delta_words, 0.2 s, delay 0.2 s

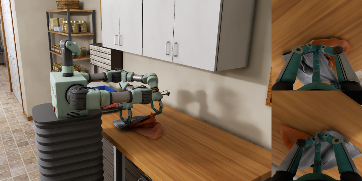R -48 683 1609, 14 98 -15, -50 20 84, 7, tips 0 -3 147, 11 8 146, -14 12 146. L 173 651 1719, 23 97 -10, 48 -20 -85, 0, tips 0 11 145, 7 -2 143, -3 -4 142. Base. Camera 765, 0 28 96, 100 -1 0

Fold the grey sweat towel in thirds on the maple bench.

R right 13 down 17 near 23 tipaway 2 tipleft 2 open 8t500522485i475484481m524483483 L right 18 down 17 near 30 tipaway 1 open 7t500484490i481509487m515511487 B500500500
